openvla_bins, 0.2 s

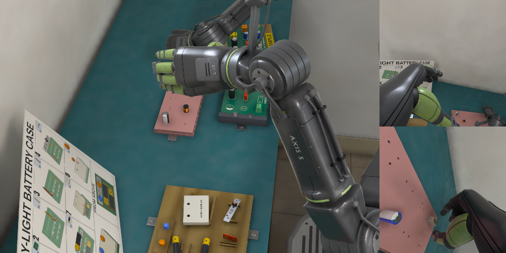R -17 -210 1589, 16 7 98, -98 -9 17, 20, tips 15 23 125, 15 71 126, 7 43 74, -10 40 66, -22 39 59. L 8 -120 909, -4 -20 98, 99 -10 1, 96, tips 15 12 123, 21 -106 124, 4 -106 125, -13 -107 122, -28 -104 102. Base. Camera 1022, -5 -70 -71

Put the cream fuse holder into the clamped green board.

128 128 128 128 128 128 52 128 128 128 128 128 128 128 128 128 128 128 128 128 128 128 128 128 128 128 128 128 255 128 128 128 128 128 128 128 128 128 128 128 128 128 128 128 128 128 128
